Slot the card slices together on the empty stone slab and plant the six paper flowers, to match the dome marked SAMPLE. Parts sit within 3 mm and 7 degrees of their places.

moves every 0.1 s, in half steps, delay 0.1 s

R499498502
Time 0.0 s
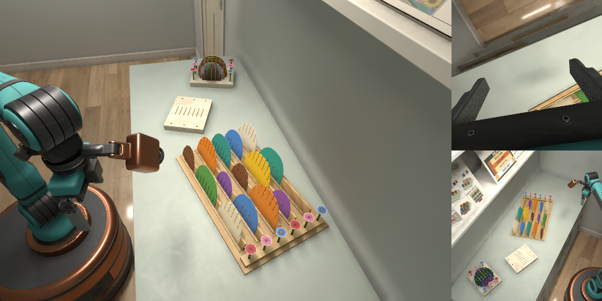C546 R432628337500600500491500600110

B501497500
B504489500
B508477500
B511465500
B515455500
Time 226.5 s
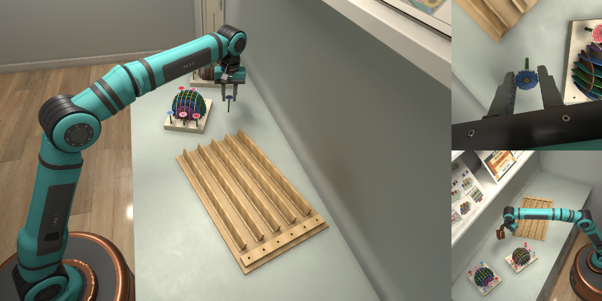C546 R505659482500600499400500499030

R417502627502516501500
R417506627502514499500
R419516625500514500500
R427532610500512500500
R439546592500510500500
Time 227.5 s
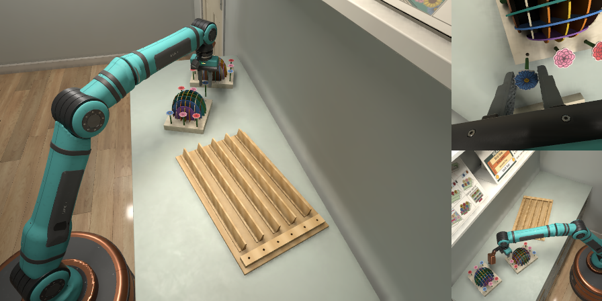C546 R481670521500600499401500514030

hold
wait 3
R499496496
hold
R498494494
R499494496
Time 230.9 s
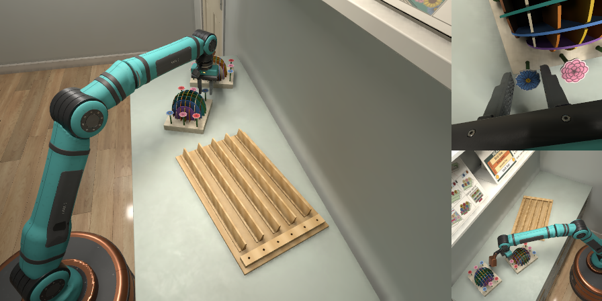C546 R481679520500600500401500514037

R498462499
R494426493
R488398487
R477376469
R467372453500500500523
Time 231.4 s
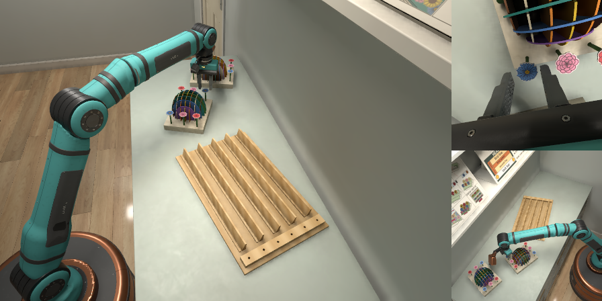C546 R481671520500600500401500514037

R452378434
R442388422
R439410417
R442434420
R457470439
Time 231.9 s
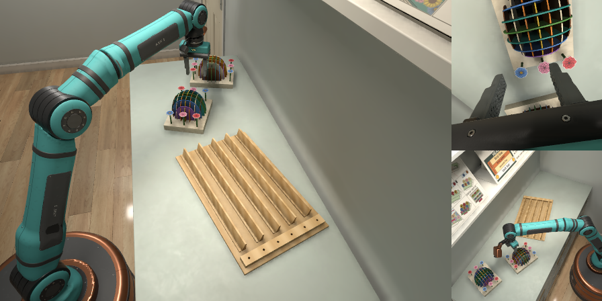C546 R472648508500600500401500514060

R471498462
R487510483
hold
R497500497
hold
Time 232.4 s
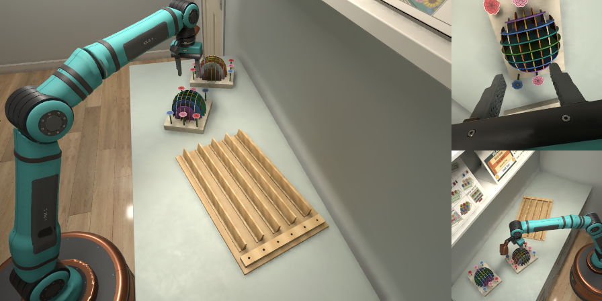C546 R466646500500600500401500514060

hold
hold
hold
hold
hold
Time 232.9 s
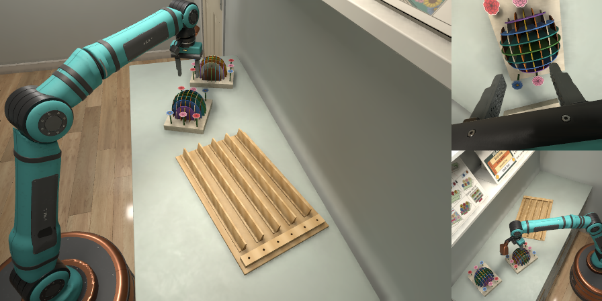C546 R466646500500600500401500514060

hold
hold
hold
hold
hold
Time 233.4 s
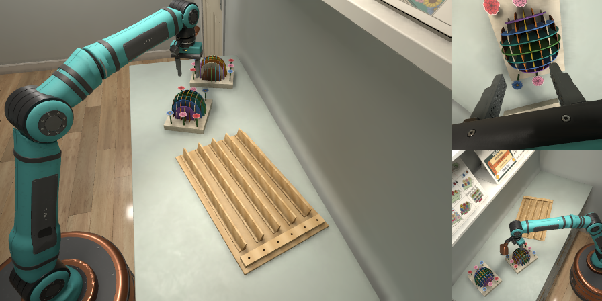C546 R466646500500600500401500514060

done
